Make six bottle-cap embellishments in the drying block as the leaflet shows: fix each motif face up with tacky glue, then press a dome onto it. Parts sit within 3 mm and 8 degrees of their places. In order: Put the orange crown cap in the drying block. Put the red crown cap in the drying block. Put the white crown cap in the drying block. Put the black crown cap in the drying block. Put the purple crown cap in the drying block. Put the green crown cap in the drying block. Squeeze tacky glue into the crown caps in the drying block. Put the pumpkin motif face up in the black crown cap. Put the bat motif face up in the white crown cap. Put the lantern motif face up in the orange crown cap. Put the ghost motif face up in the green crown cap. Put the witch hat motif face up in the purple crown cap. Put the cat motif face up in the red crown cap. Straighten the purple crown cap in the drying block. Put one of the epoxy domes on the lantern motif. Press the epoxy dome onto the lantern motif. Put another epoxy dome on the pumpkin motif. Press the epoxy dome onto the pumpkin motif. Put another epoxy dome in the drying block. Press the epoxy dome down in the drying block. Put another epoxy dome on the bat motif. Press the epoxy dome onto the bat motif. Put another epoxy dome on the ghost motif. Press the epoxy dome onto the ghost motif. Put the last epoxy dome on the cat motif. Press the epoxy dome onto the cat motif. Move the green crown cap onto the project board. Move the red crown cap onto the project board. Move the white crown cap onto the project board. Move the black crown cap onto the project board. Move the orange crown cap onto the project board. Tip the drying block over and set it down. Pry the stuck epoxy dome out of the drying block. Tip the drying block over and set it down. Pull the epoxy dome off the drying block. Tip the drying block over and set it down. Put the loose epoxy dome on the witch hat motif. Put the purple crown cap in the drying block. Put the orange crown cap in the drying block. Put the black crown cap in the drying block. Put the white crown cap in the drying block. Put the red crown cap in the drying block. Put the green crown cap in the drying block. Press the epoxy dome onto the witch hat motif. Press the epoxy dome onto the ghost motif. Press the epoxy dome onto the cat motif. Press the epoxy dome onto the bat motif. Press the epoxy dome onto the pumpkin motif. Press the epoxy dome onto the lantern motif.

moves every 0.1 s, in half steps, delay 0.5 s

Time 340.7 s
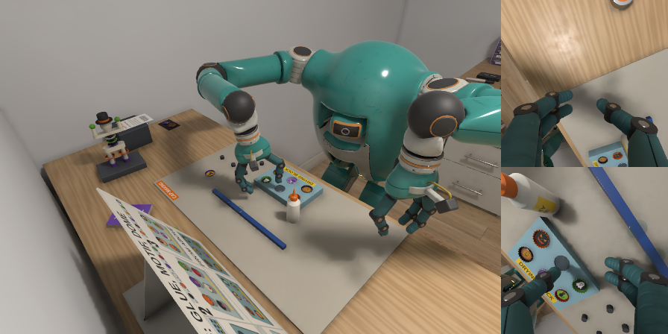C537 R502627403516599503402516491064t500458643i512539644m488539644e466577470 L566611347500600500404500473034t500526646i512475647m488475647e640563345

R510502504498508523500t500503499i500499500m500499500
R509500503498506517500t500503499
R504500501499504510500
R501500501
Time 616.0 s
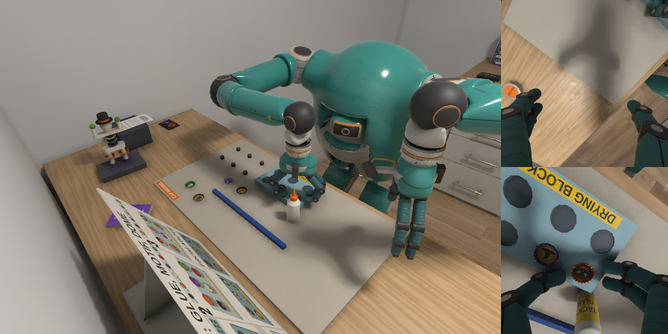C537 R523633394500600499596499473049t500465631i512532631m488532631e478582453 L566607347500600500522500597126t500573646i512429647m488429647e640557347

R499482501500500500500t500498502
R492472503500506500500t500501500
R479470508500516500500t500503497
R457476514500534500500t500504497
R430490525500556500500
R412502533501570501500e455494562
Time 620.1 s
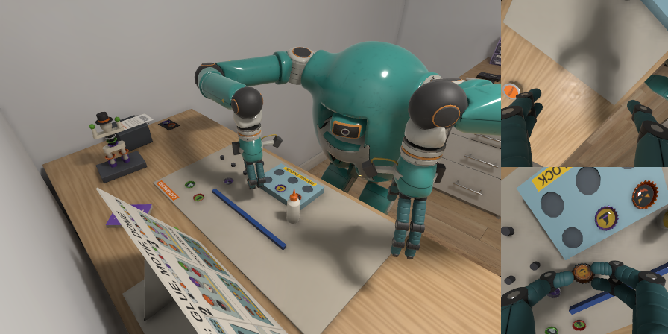C537 R500629406500600500527500404021t500477629i512516631m488516631e465579472 L565607347500600500522500597126t500573646i512429647m488429647e640558347

R549500494499498499500
R521500498
R506500500
hold
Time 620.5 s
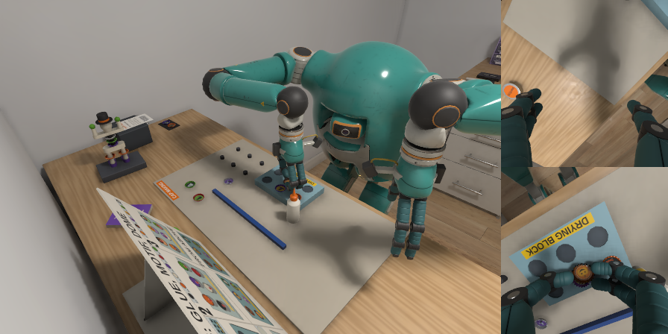C537 R525629403499600500530500404021t500477629i512516631m488516631e474578457 L565607347500600500522500597126t500573646i512429647m488429647e640558347

hold
R501516496500508500500
R501530493500514500500
R501526496501510499500
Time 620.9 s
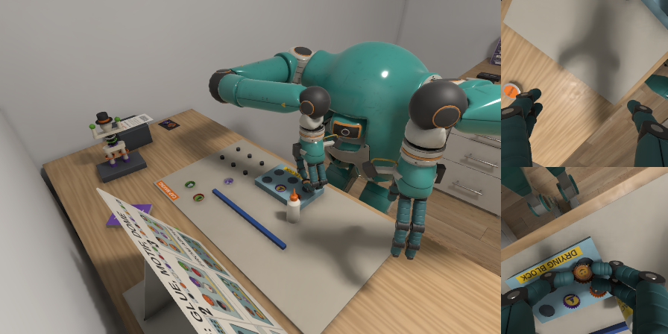C537 R532629402500600500530500405021t500477629i512516631m488516631e477578453 L565607347500600500522500597126t500573646i512429647m488429647e640558347

R500514497
hold
hold
Rt500502499i500497499
Rt500501500i500499500m500499500
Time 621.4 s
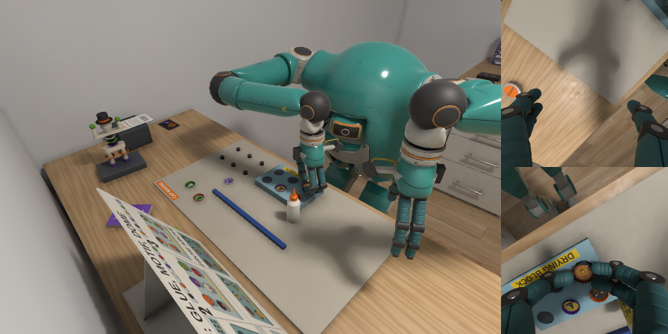C537 R532633402500600500524500403021t500477629i512516631m488516631e478581453 L565607347500600500522500597126t500573646i512429647m488429647e640558347

R500500500t500499500i500501500m500501500
Rt500498500i500503500m500503500
Rt500496500i500504500m500504500
Rt500494500i500507500m500507500
Rt500489502i500514500m500514500
Rt500493500
hold
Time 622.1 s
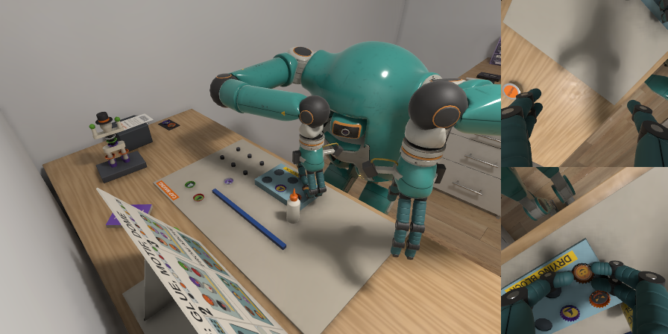C537 R532634401501600500524500403022t500477629i512516631m488516631e478581453 L565607347500600500522500597126t500573646i512429647m488429647e640558347

Rt500498500
hold
hold
Rt500501500m500501500
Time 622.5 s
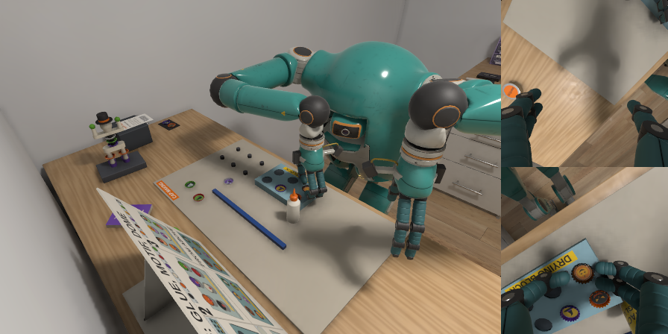C537 R532634401501600500524500403040t500469630i512526631m488526631e478581453 L565607347500600500522500597126t500573646i512429647m488429647e640558347

hold
R500496500m500502500
R500490500
R497484500500498500500m500501500
R485482505500490500500m500499500
R465482511500476500500
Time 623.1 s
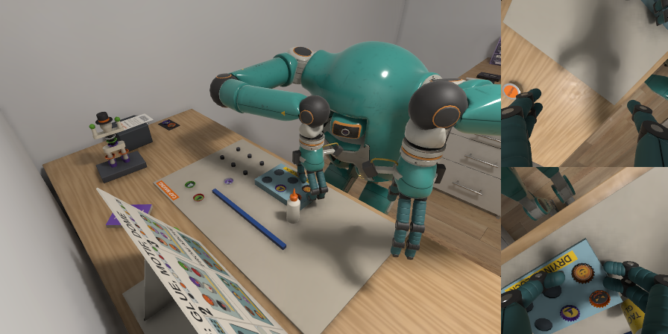C537 R532634401501600500524500403048t500467630i512532631m488532630e478581453 L565607347500600500522500597126t500573646i512429647m488429647e640558347

R434490521500454500500
R408498529500438500500
R392500533500428500500
R388500535500424500500
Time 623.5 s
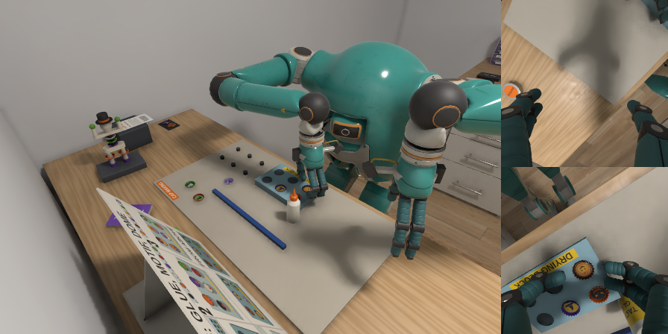C537 R531631402500600500527500404048t500467630i512532631m488533630e477580454 L566607347500600500522500597126t500573646i512429647m488429647e640558347

R386502533499420501500e459496585
R386502533499420501500
R392508533500424500500
R399514532500430500500
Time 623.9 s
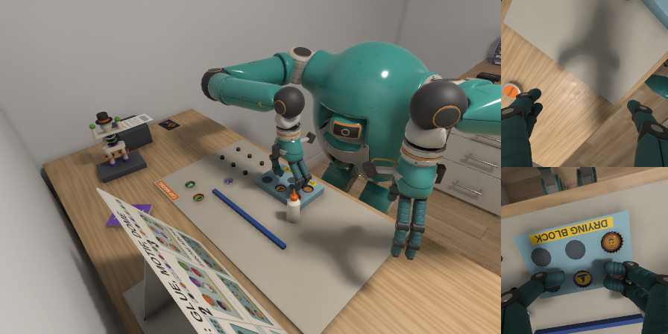C537 R516629407500600500559500419048t500467630i512532631m488532630e470580462 L565607347500600500522500597126t500573646i512429647m488429647e640558347

R423516524500446500500
R454514514500466500500
R479508505500484503500
hold
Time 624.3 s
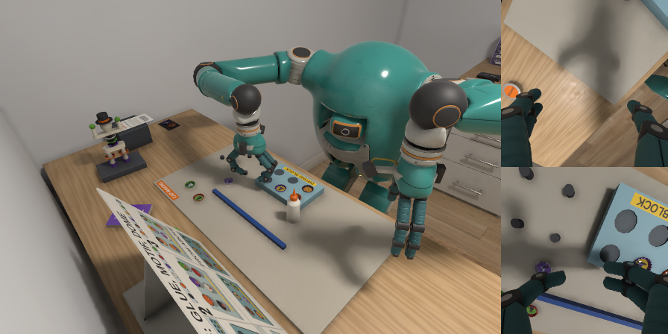C537 R488630415500600500596499472048t500467630i512532631m488532630e460581484 L565607347500600500522500597126t500573646i512429647m488429647e640557347

R500500500
R501500501500500500500
R500504500t500503500i500496500m500496500
R500522500t500511500i500488500m500488500
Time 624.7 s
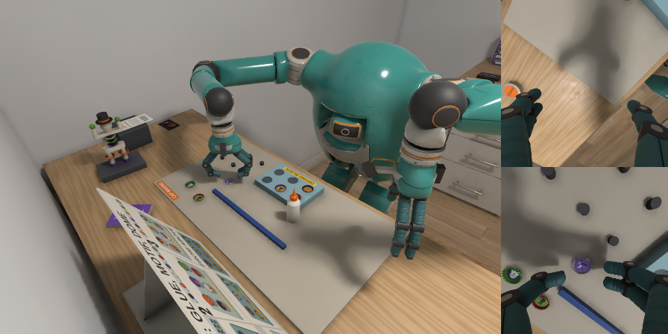C537 R476633419500600500600500500048t500467630i512532631m488532630e458582491 L565607347500600500522500597126t500573646i512429647m488429647e640557347

R500540500m500488500
R500532500t500512500i500488500m500488500
R500514500t500509500i500495500m500495500
Rt500495500m500499500
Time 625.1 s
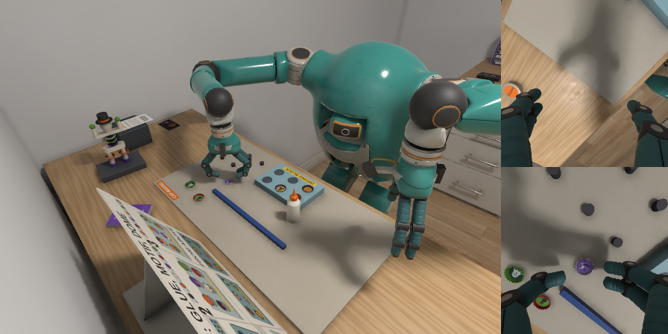C537 R476633419500600500600500501048t500467630i512532631m488532630e458582491 L565607347500600500522500597126t500573646i512429647m488429647e640557347

R501506501501500499500t500496499i500498499m500499499
Rt500498498i500497498m500498498
Ri500499499m500499499
Rt500503500i500497500m500497500
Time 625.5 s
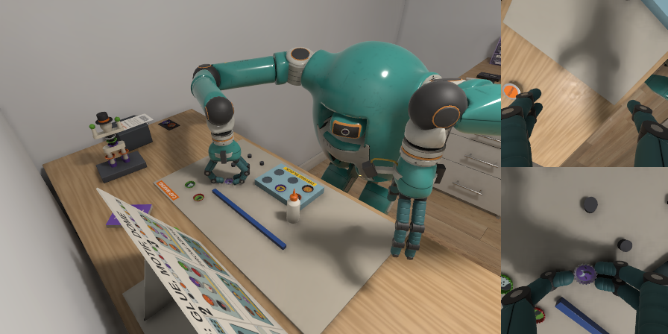C537 R476639419500600500600500501025t500478630i512520631m488520631e458585492 L565607347500600500522500597126t500573646i512429647m488429647e640557347

Rt500503500
hold
Ri500497500m500497500
hold
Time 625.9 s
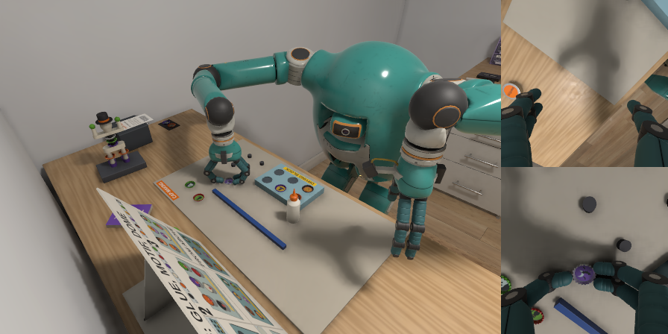C537 R476639419500600500600500501025t500477628i512519630m488518630e458585492 L566607347500600500522500597126t500573646i512429647m488429647e640557347

Rt500503499
R499504501500500500500
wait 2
R499484501
R500464500
R515452495i500496499m500496499
R538454495t500503500
R572470491e507480469
R600490487
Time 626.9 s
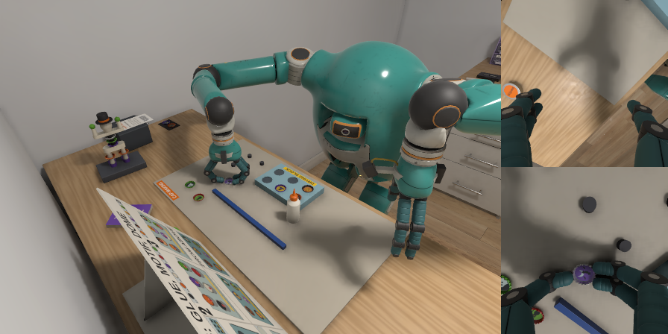C537 R476639419500600500600500501024t500477629i512518631m488518630e458585492 L566607347500600500522500597126t500573646i512429647m488429647e640557347

R616500485
R620500483
R617500483
R610498485
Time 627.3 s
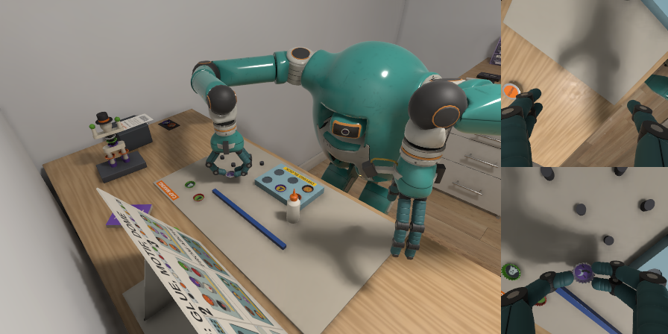C537 R482629418500600500600500500022t500477629i512517631m488516631e459580488 L565607347500600500522500597126t500573646i512429647m488429647e640558347

R582500489
R551500493
R523500496
R506500500499498499500
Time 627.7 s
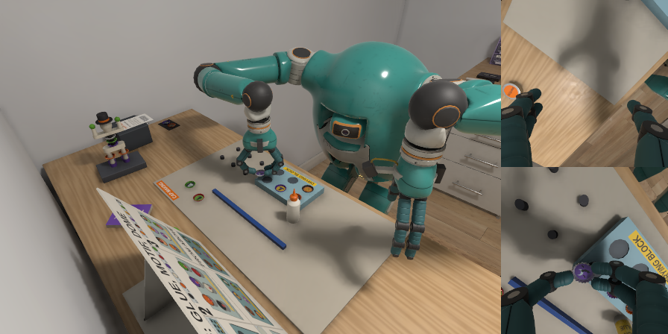C537 R507629415500600500600500501022t500477630i512517631m488516631e464581472 L565607347500600500522500597126t500573646i512429647m488429647e640558347

R500500500
hold
R500502500501502499500
R501516499501512499500t500504497m500498499
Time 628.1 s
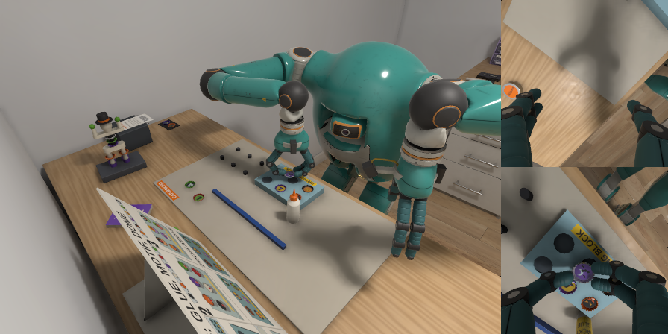C537 R523629412500600500600500501022t500477630i512517631m488516631e469581464 L565607347500600500522500597126t500573646i512429647m488429647e640558347

R504528496501522501500
R503524497501516501500e504504496
R503514500500506500500
hold
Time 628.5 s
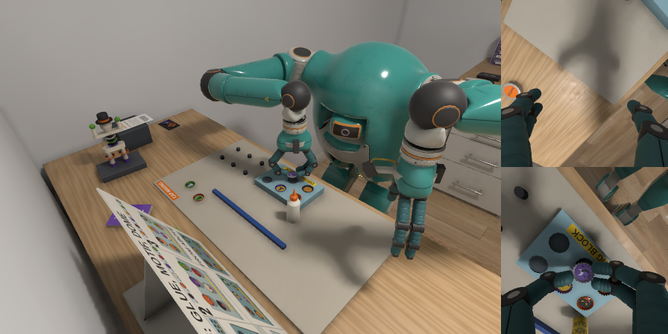C537 R523629412500600500600500501022t500477630i512517631m488516631e469581464 L565607347500600500522500597126t500573646i512429647m488429647e640558347

hold
R500500500
hold
Rt500503499i500498500m500498500
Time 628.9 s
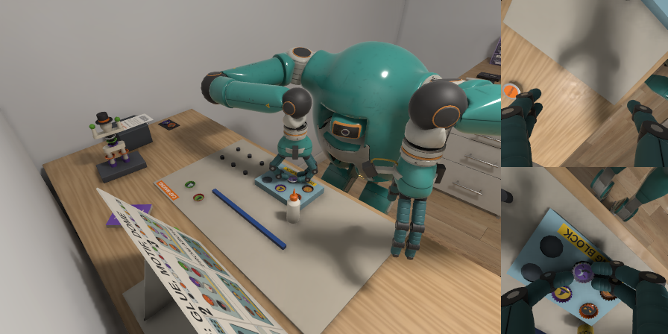C537 R523633412500600501600500491022t500477629i512517631m488516631e470582463 L565607347500600500522500597126t500573646i512429647m488429647e640557347

Rt500501500i500499500m500499500
Rt500499500i500501500m500501500
Rt500498500i500502500m500502500
Rt500496500i500504500m500504500
Rt500493500i500509500m500509500
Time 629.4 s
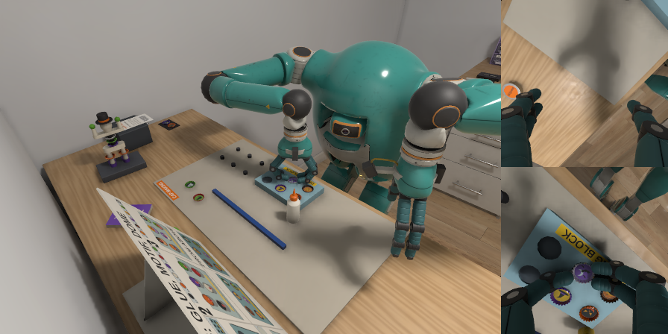C537 R524634412500600500600500490022t500477629i512517631m488516631e470583463 L565607347500600500522500597126t500573646i512429647m488429647e640557347

Rt500490502i500514500m500514500
Rt500493501
Rt500496500
hold
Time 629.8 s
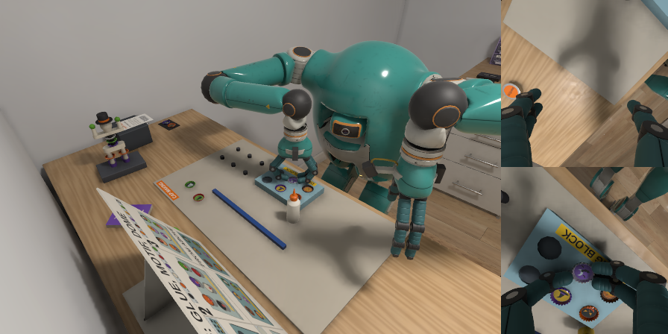C537 R524634412500600500600500490024t500476629i512518631m488517631e470583463 L565607347500600500522500597126t500573646i512429647m488429647e640557347

hold
hold
R500498500
hold
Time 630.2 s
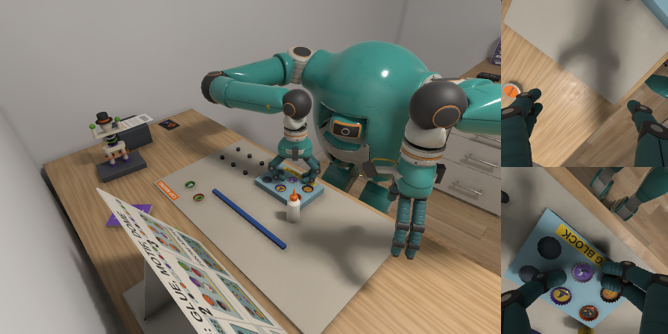C537 R524634412500600500600500490045t500468630i512530631m488530631e470582463 L565607347500600500522500597126t500573646i512429647m488429647e640557347

R499496499
R500490500
R497484500500502500500
R483482498500510500500
R464482494500522500500
R435490491500544500500
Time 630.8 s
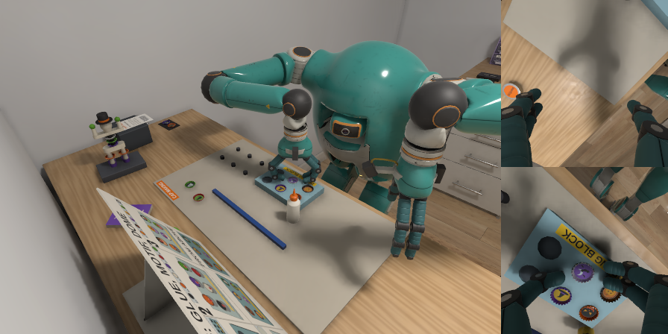C537 R524633412500600500600500490048t500466630i512532631m488532631e470582463 L565607347500600500522500597126t500573646i512429647m488429647e640557347

R409498486501562501500
R393502485501570501500
R389502484500574500500
R388500482500576500500
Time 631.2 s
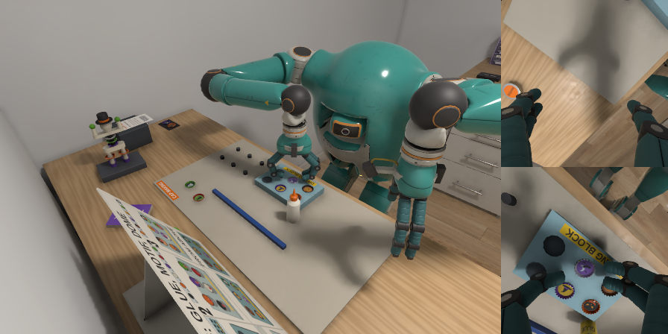C537 R521630411500600500599500485048t500466630i512532631m488532631e468580465 L566607347500600500522500597126t500573646i512429647m488429647e640557347

R388500482501576501500e489492523
R386502484500576503500e493490516
R388502482500574503500
R390506482500572503500
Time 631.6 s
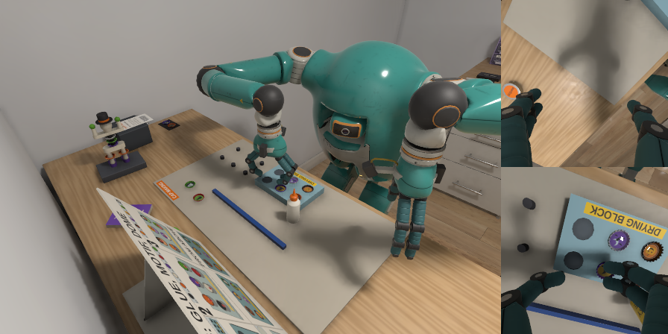C537 R501629409500600500581500442048t500466630i512532631m488532631e464580474 L565607347500600500522500597126t500573646i512429647m488429647e640557347

R401516486501566501500
R426518488499550501500
R453516492499532501500
R479510496500514503500
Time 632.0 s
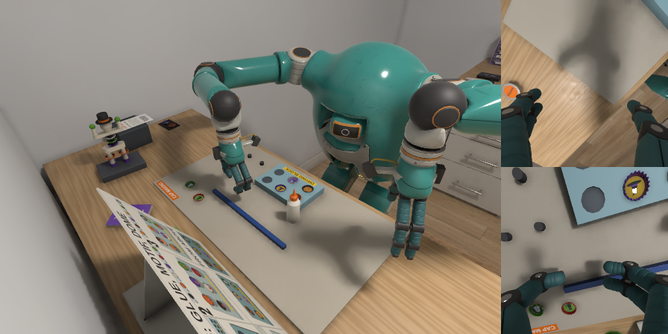C537 R475629405501600500535500406048t500466630i512532631m488532631e462579478 L565607347500600500522500597126t500573646i512429647m488429647e640557347

hold
R501500499
R500500500500500500500
hold
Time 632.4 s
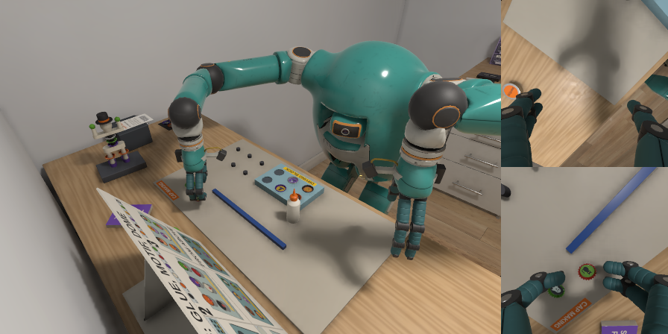C537 R456632402501600500492500400048t500466630i512532631m488532631e463581476 L565607347500600500522500597126t500573646i512429647m488429647e640557347

R500504500t500504500i500496500m500496500
R504522501t500512500i500488500m500489500
R507538501497500500500m500488500
R506530500t500512500i500487500m500488500
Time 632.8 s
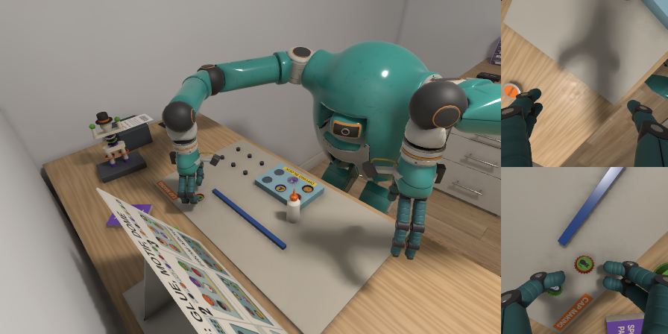C537 R455633402500600501488501401048t500466630i512532631m488532631e463581476 L565607347500600500522500597126t500573646i512429647m488429647e640557347

R500512500t500509500i500494500m500494500
R500504500t500504500i500494500m500495500
Rt500496499i500499499m500499499
R500506500t500497498i500497498m500497498
hold
